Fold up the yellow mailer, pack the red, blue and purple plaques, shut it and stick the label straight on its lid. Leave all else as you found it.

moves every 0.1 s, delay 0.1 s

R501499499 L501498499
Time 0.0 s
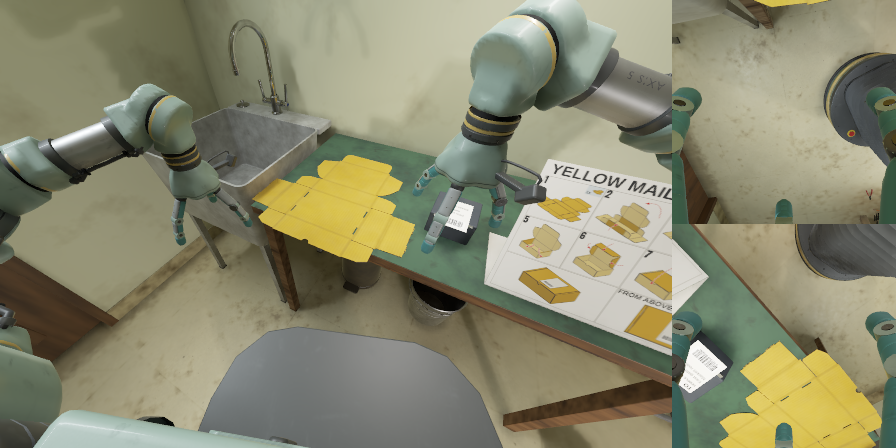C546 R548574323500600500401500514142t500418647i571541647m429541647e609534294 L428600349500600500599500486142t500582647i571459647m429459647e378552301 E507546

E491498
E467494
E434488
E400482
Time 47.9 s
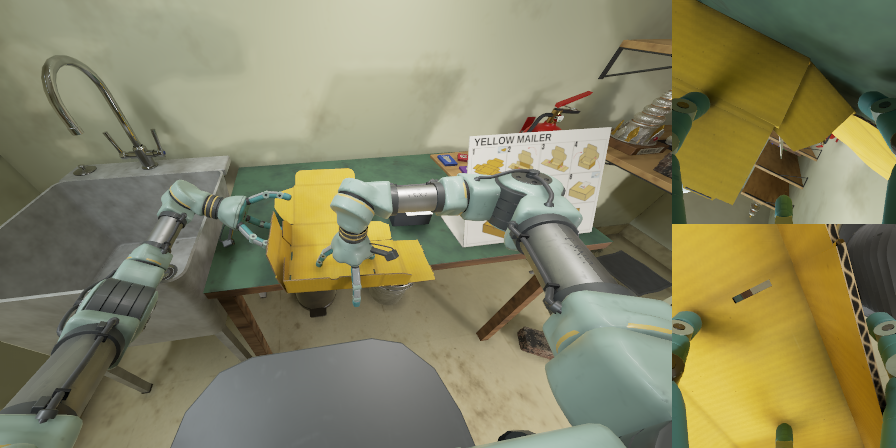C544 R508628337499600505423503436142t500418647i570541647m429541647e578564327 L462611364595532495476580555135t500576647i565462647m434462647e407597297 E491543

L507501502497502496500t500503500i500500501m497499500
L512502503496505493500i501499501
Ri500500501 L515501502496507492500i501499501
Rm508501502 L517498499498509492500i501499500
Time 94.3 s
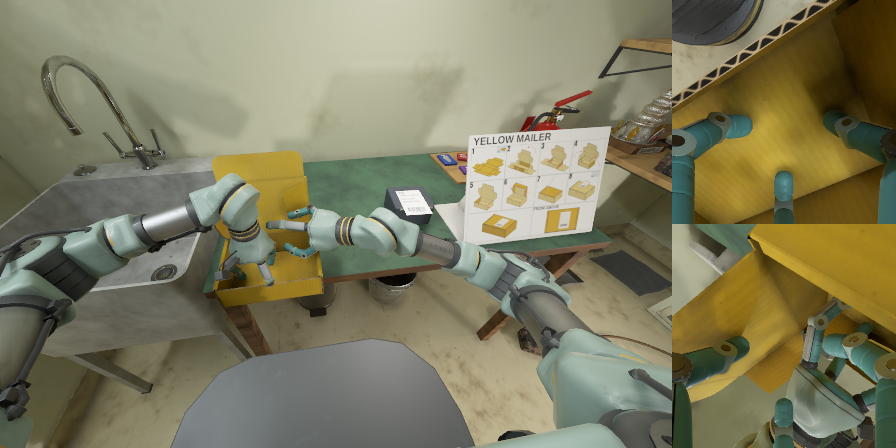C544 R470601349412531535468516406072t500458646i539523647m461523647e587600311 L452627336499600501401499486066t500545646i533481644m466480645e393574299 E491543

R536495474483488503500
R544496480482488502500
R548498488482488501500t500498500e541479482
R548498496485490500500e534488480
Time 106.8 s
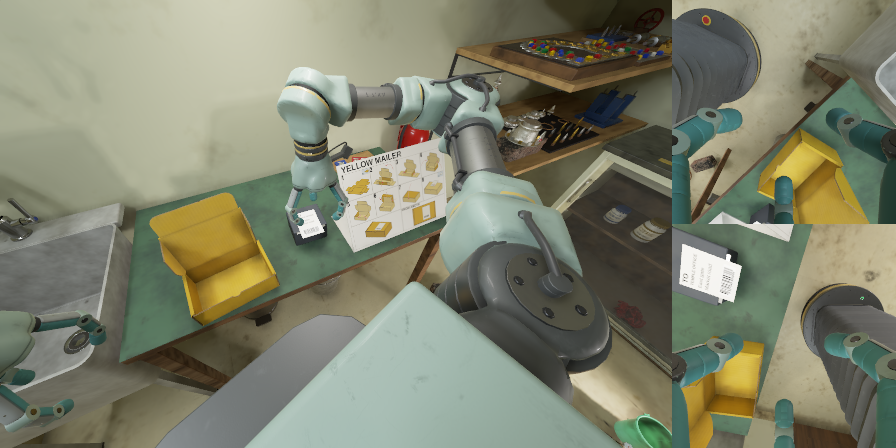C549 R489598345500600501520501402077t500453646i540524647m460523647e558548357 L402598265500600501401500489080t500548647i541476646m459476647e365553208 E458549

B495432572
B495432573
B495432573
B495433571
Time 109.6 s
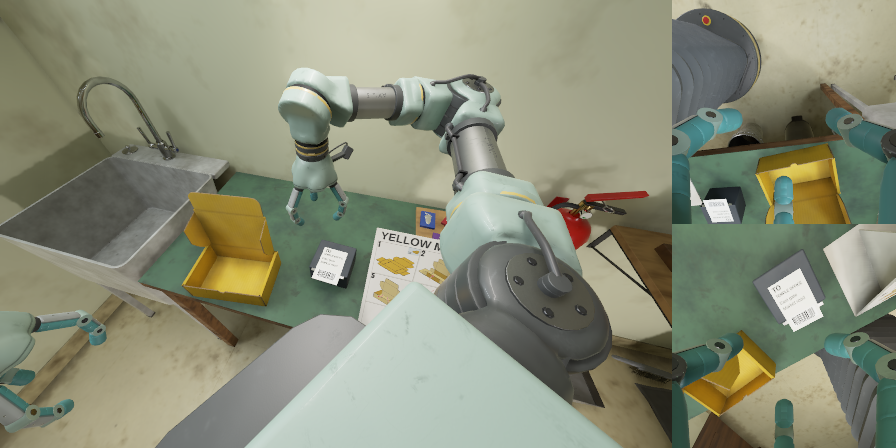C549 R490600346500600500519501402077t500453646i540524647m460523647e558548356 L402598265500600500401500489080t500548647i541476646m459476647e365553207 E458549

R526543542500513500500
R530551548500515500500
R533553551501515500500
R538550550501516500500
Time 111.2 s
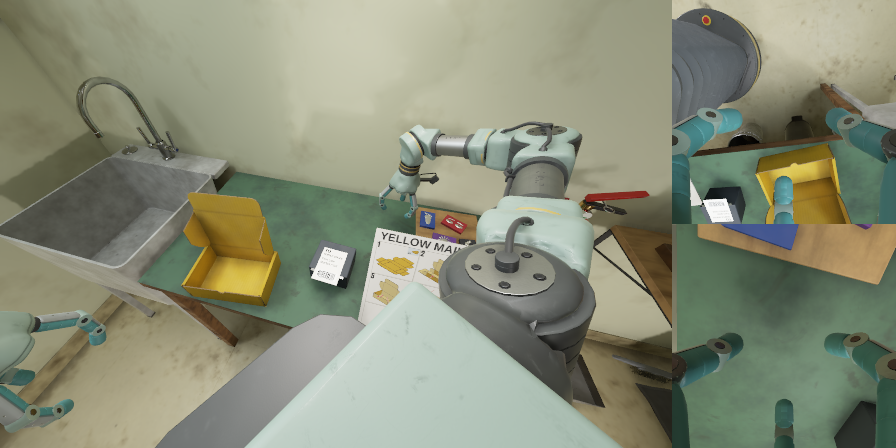C549 R558645395500600500448500415077t500453646i540524647m460523647e592561339 L402598265500600500401500489080t500548647i541476646m459476647e364553207 E458549

R579509503500520500500
R575508500500518500500
R571507496500517500500
R568506492501516500500
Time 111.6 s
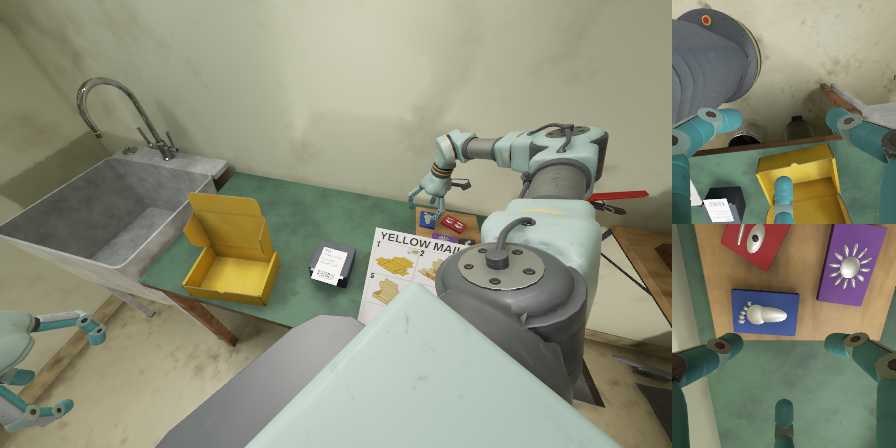C549 R583649396499600500430500428077t500453646i540524647m460523647e598559334 L402598265500600500401500489080t500548647i541476646m459476647e364553207 E458549

R564505490501515500500
R554504491501513500500
R542503493500510499500
R525501495
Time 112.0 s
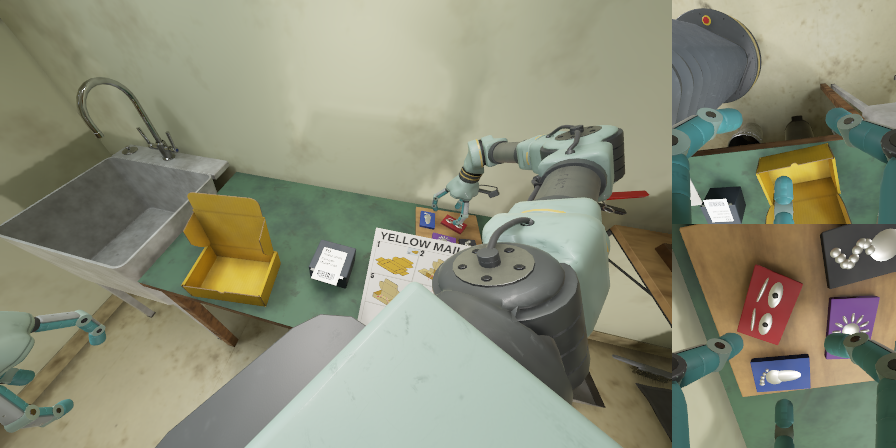C549 R603651393499600501419500441077t500453646i540524647m460523647e601557331 L402598265500600500401500489080t500548647i541476646m459476647e364553207 E458549

hold
hold
hold
R501498498501500500500
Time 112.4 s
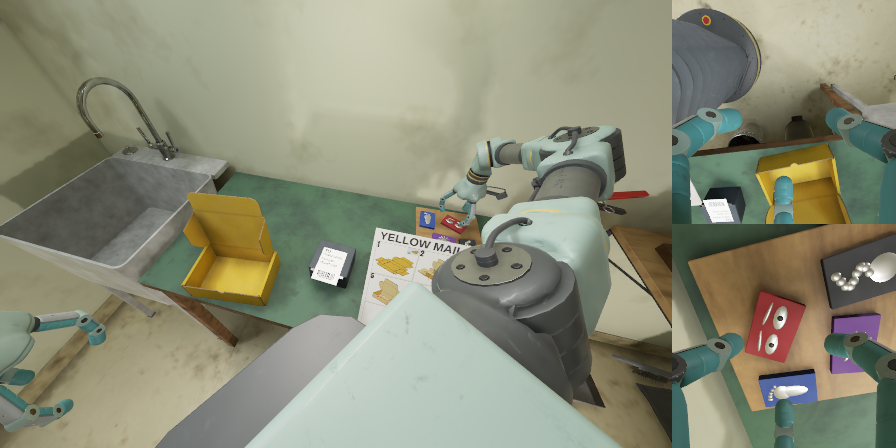C549 R608652393500600500417500444077t500453646i540524647m460523647e602558331 L402598265500600500401500489080t500548647i541476646m459476647e364553207 E458549

hold
hold
hold
R501505501499507500500
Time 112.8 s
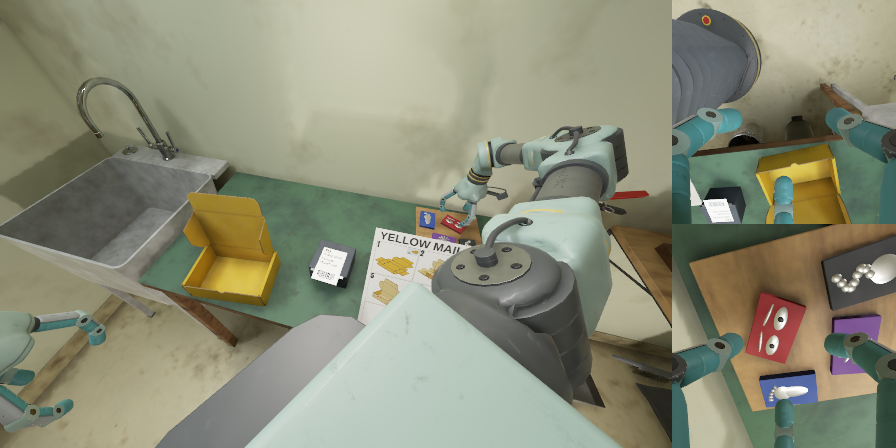C549 R608652392500600501417501444077t500453646i540524647m460523647e602557331 L402598265500600500401500489080t500548647i541476646m459476647e364553207 E458549

R503512503499514500500
R504521507499522500500
R505526510499525500500
R504528508500520500500
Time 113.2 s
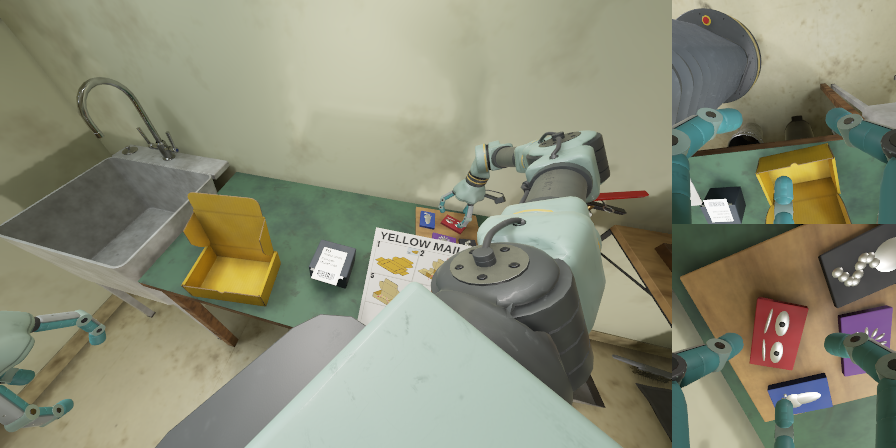C549 R609657394500600500409500458077t500453646i540524647m460523647e599561333 L402598265500600500401500489080t500548647i541476646m459476647e364553207 E458549

R502527505500512500500
R501521501e480522510
R500515499t500504500i496498500m504498500
R500508499t500512500i490494500m510494500
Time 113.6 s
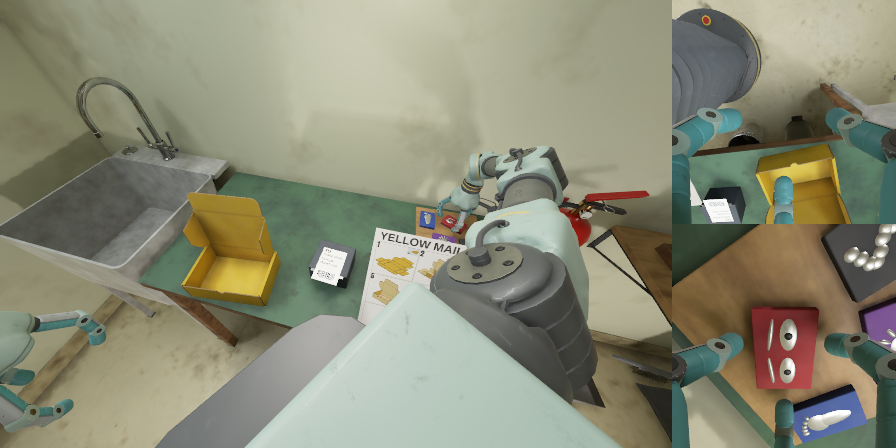C549 R610666396500600499404499471077t500453646i540524647m460523647e592571337 L402598265500600500401500489080t500548647i541476646m459476647e364553206 E458549

Rt500512500i490494500m510494500
R500500498t500501500i498498499m502498499
Rt500505499i491494498m508495498
Rt500512496i483489494m514492495
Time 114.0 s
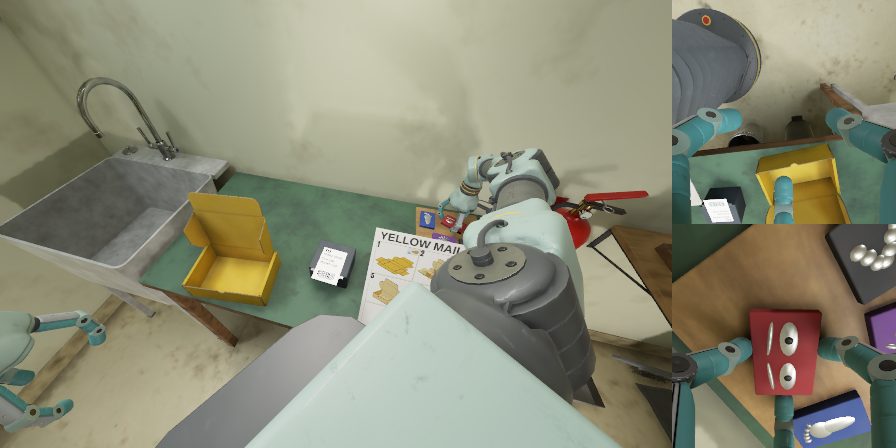C549 R610667396500600500404500471061t500461647i534520647m467519646e590573339 L402598265500600500401500489080t500548647i541476646m459476647e364553207 E458549

Rt500517495i479487493m520489493
hold
Rm515491494
Rt500516496i482487493m514492495
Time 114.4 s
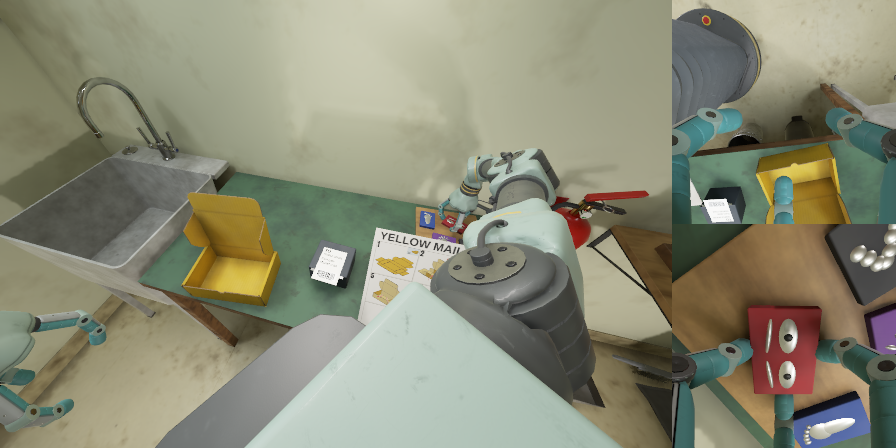C549 R610667396500600499404500471054t500463646i531519646m472516645e590573339 L402598265500600500401500489080t500548647i541476646m459476647e364553207 E458549

hold
Ri482486493
hold
R500495499
R500489499
R496480498
R488469496500499500500i483485493m513491495
R474463494500497500500
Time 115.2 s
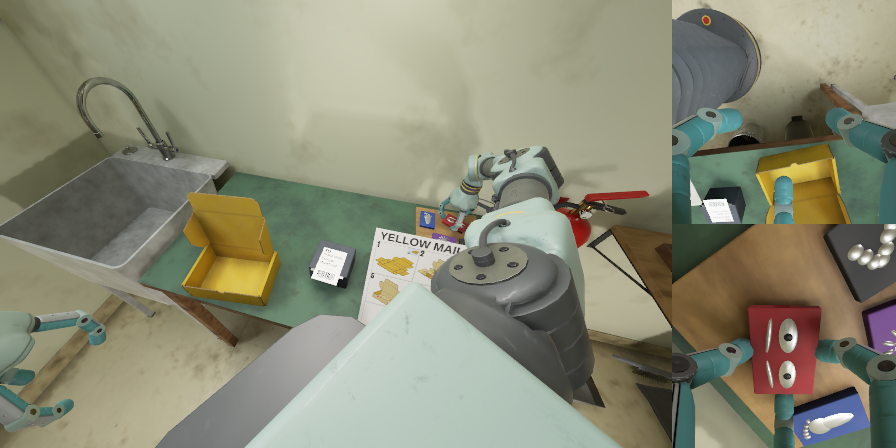C549 R610665396500600499404500471054t500463646i531519646m472516645e591570338 L402598265500600500401500489080t500548647i541476646m459476647e364553206 E458549

R457462492500494500500
R441466491501492500500
R429471490501491500500
R421476490500491500500t500516495i484484493
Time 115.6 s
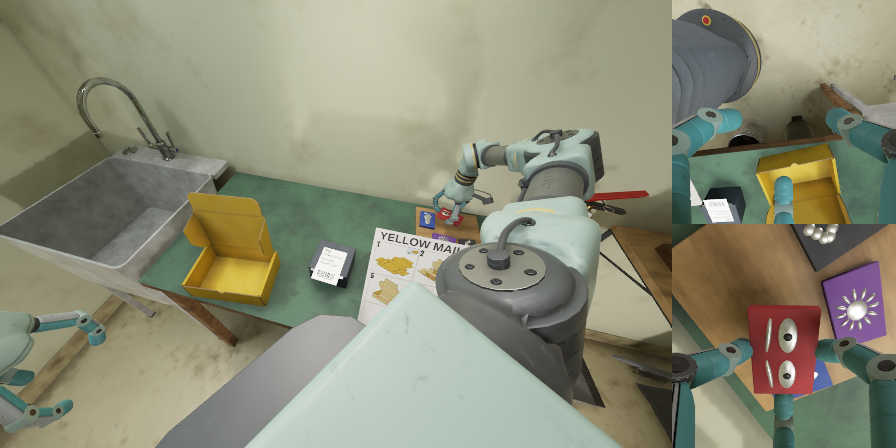C549 R598654395500600499406500466054t500463646i531519646m472516645e599559334 L402598265500600500401500489080t500548647i541476646m459476647e364553207 E458549

R417480489500491501500
R415482487500491501500
R414483486500491501500
R414485483500490500500
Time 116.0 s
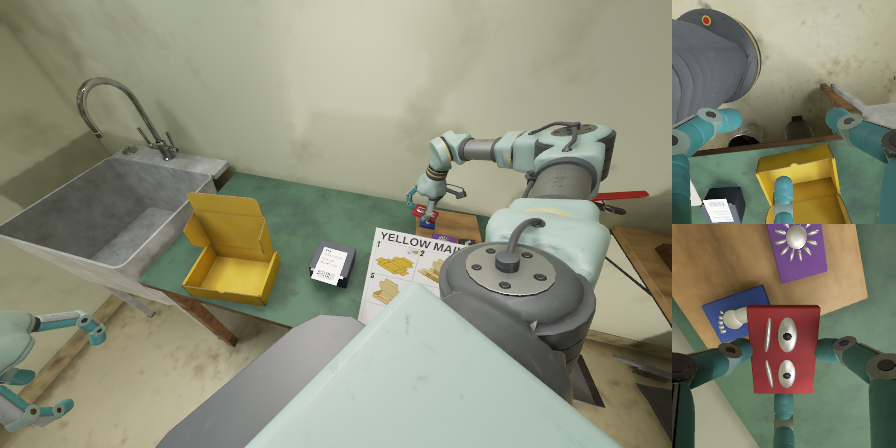C549 R572648392500600500410500457054t500462646i532518646m473515645e599558334 L402598265500600500401500489080t500548647i541476646m459476647e364553207 E458549

R415488481500490500500t500517495m512491496
R415491478500490500500
R415492477500490500500
R416493474500490500500e457510526
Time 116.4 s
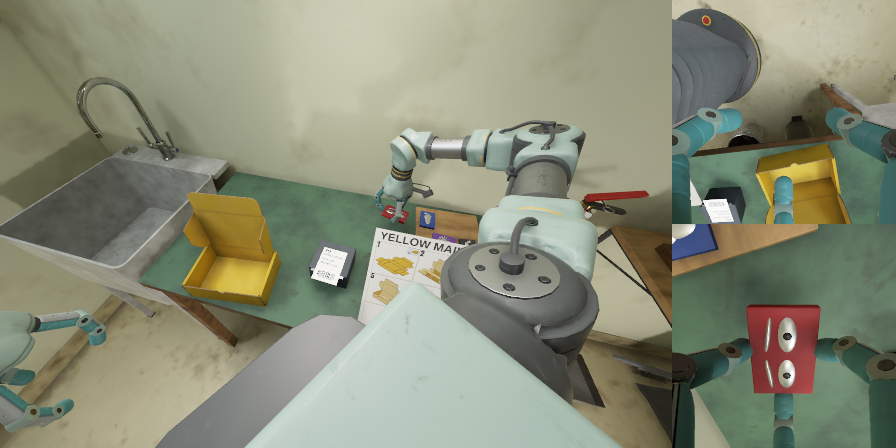C549 R544644387500600500415500447054t500462646i532518646m473515645e591560340 L402598265500600500401500489080t500548647i541476646m459476647e364553207 E458549

R418494471500490500500i484483493m511491495e453508526
R422494465500490501500
R427495455500491501500
R432496446500491501500
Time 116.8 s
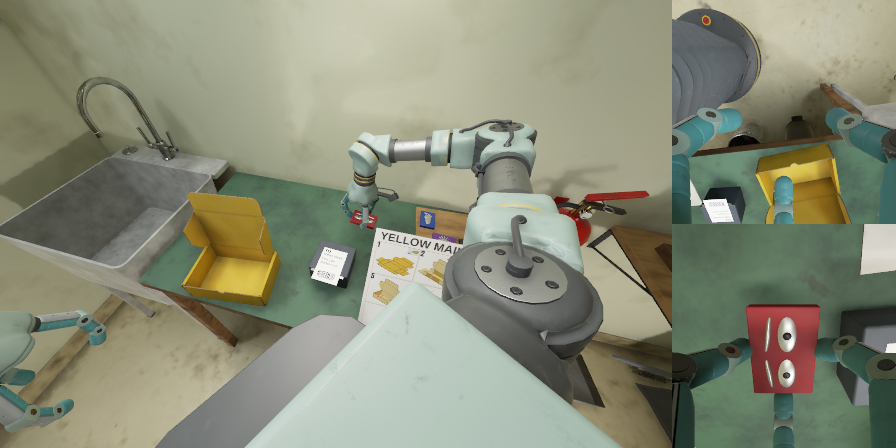C549 R517642378500600500422500438054t500462646i532518646m473515645e578563348 L402598265500600500401500489080t500548647i541476646m459476647e364553207 E458549

R436497440500492500500
R438498437500492500500
R440499436500492500500t500516495m510492496
R443500435500492500500
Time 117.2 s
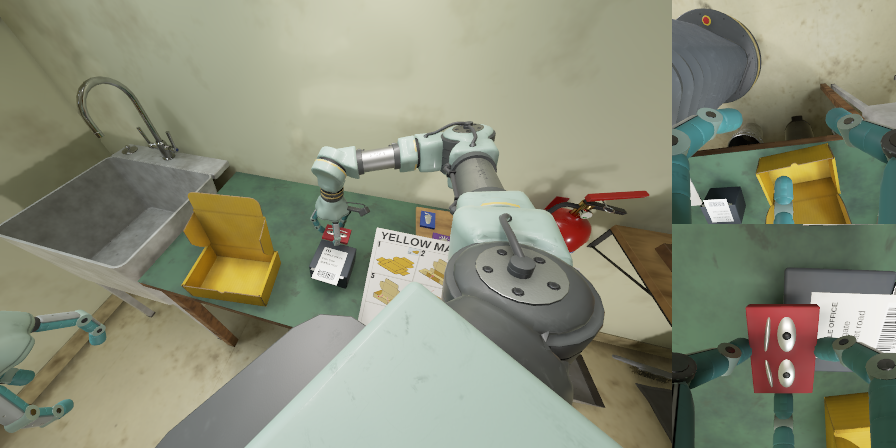C549 R495642361500600500428500431054t500462646i532517646m473515645e563567353 L402598265500600500401500489080t500548647i541476646m459476647e364552207 E458549

R448501433500493500500e438513507
R453502431499494500500t500518494m509492496
R456502430499495501500
R455504434499496501500
